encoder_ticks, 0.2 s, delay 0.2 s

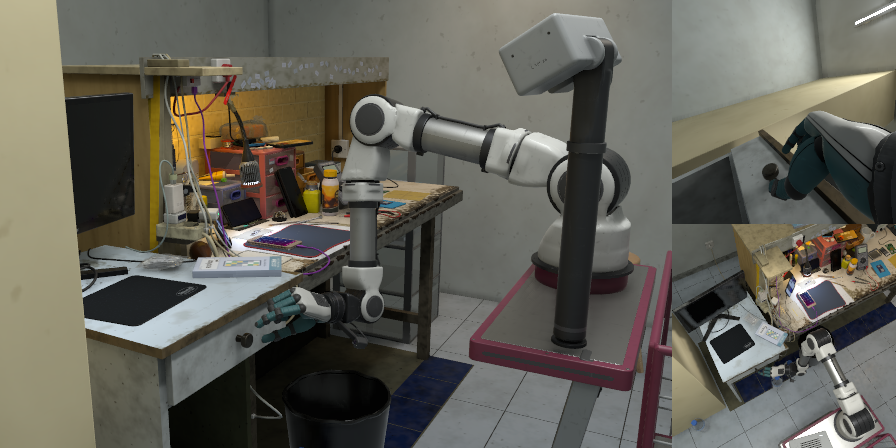R joints 5 73 12 113 -68 -91 -42, 789 155 3, 65 67 -37, -20 62 76, 28, tips 15 17 124, 16 76 125, 6 44 74, -10 40 66. Camera 116 1158 505, 45 -86 -24, -89 -46 0
2108,2881,2180,3338,1269,1009,1565,28,15,17,124,16,76,125,6,44,74,-10,40,66

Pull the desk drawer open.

2089,2903,2194,3279,1289,1034,1592,28,15,18,124,15,76,125,6,44,74,-10,41,66
